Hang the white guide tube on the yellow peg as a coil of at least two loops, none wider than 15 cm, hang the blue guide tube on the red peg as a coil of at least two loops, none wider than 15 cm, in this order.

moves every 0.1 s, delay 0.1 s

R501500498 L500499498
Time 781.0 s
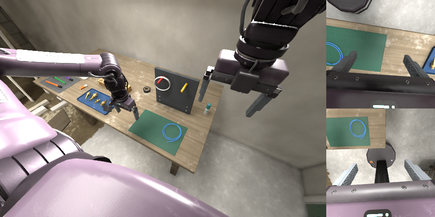C551 R540556300500600500590500457110e587488240 L453625343500600500410500543110e397526304

B500497494
B500488481
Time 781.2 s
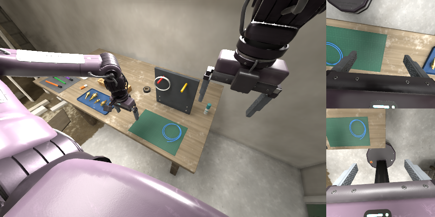C551 R541556300500600500590500457110e587488240 L453625343500600500410500543110e397526304

B499477463
B498468449
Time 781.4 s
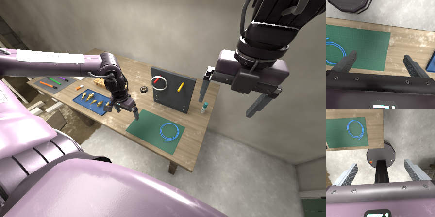C551 R541556299501600499590499457110e588488241 L454625342501600499410501543110e397526302

B498464440
R503499496 B498463439
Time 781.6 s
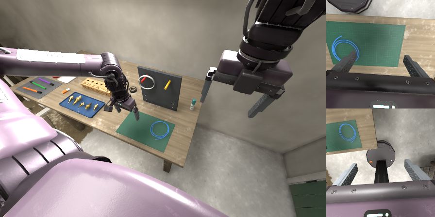C551 R542556299500600500590500457110e587488241 L454625342500600500410500543110e395526302

B499467445
B499474458
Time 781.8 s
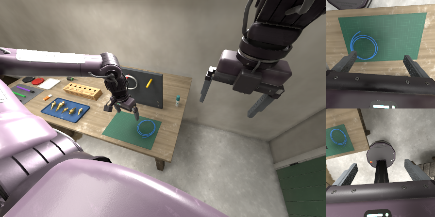C551 R541556299499600500590501457110e584488242 L452624342499600500410499543110e391526303

B499485475
hold
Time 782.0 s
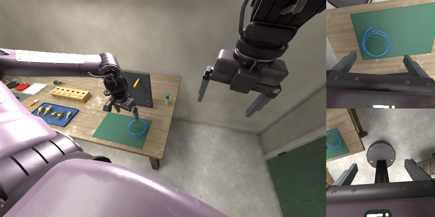C551 R540556299499600500590500457110e584488242 L452624343499600500410499543110e393526304

L496501501
hold
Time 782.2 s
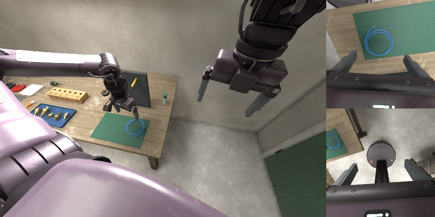C551 R540556300500600500590500457110e586488241 L452624343500600500410500543110e395526304

hold
hold
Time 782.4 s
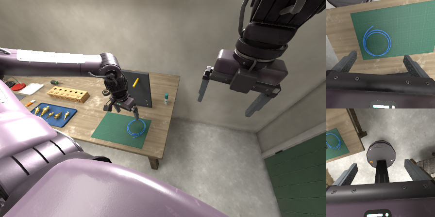C551 R540556300500600500590499457110e588488240 L453625343500600500410500543110e398526303

hold
hold
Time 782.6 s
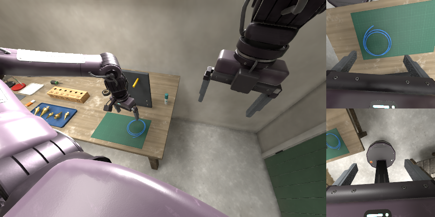C551 R541556299500600500590500457110e587488240 L453625343500600500410500543110e397526304

hold
hold
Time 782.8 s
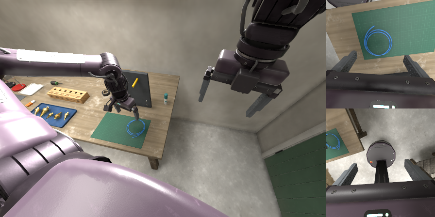C551 R540556300500600500590500457110e587488240 L453624343500600500410500543110e396526304

hold
L500496499500502500460
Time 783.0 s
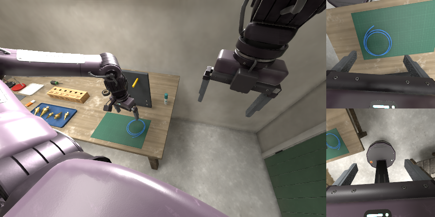C551 R540556300500600500590500457110e587488240 L453625343500600500410500543110e397526304

L500491500501504500460
L499485502501507501460
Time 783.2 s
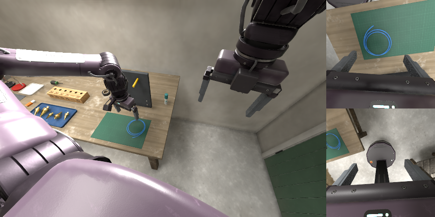C551 R540556299500600500590500457110e587488240 L453624343500600500411500545110e397526304

L497480504501511501500e503487497
L494475507502514501500e503481493
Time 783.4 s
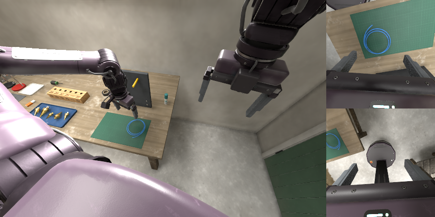C551 R540556299500600500590500457110e587488240 L452620344500600501414499550108e396525303

L493472508502516501460e504477491
L493470510502517501460e506475491
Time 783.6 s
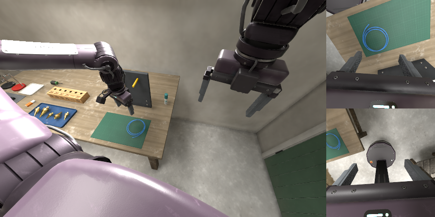C551 R540556299500600500590500457110e587488240 L451614346499600502420498560079e397521301

L492470512503518501460e507477491
L491472513503518502461e509475491
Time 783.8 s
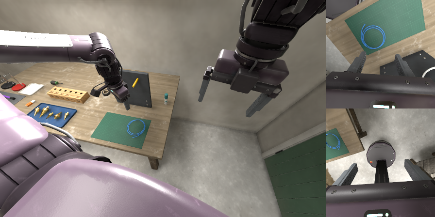C551 R540556299500600500590500457110e587488240 L449608349499600504429496570059e397516299

L491473514502517502500e509476491
L490474515502517501500e508483493
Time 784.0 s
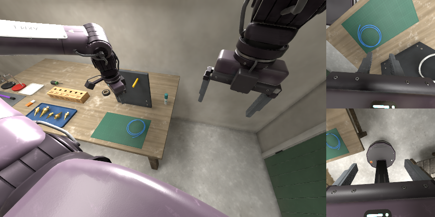C551 R540556300500600500590500457110e587488240 L447602352498600506439494579030e399511296

L488476517502517501500
L487478519503517501500
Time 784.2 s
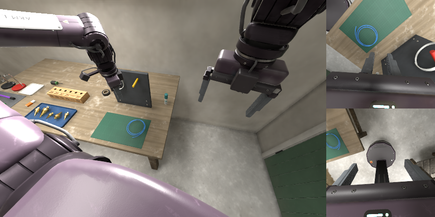C551 R540556300500600500590500457110e587488240 L444596356499600508450493586028e400507294

L487480520503517501500
L486482521502517502500
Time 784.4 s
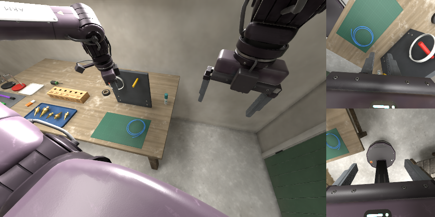C551 R540556300500600500590500457110e587488240 L442592361500599510462490592028e401505293

L486484522502518502500
L485487523503518501500
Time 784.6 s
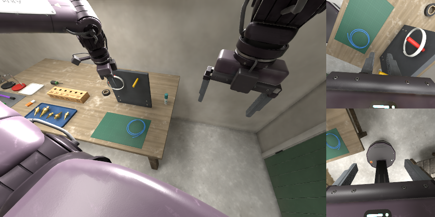C551 R540555300500600500590500457110e587488240 L438588366500599511475489596028e403503293

L484489524503517501500e506499507
L483492525503517501500
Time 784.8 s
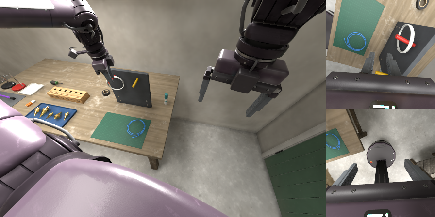C551 R540556300500600500590500457110e587488240 L435586371501599513489487598028e404502293

L484495524503517501500
L486497521502515502500
